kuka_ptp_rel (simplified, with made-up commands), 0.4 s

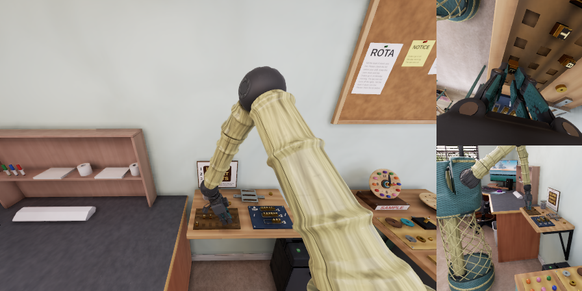R joints 130 2 13 111 -52 -41 157, 654 -211 53, -9 -36 -93, 97 -23 -1, 17. Torso joints 715. Base. Camera 140 -24 728, 88 -24 -41, -26 -96 0

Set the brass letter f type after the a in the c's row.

PTP_REL {A1 2.94, A2 12.08, A3 2.24, A4 2.42, A5 -6.37, A6 -1.54, A7 -27.19}
GRIP(8.8)
SET_base({forward 0.0, left 0.0, turn_left -0.04})
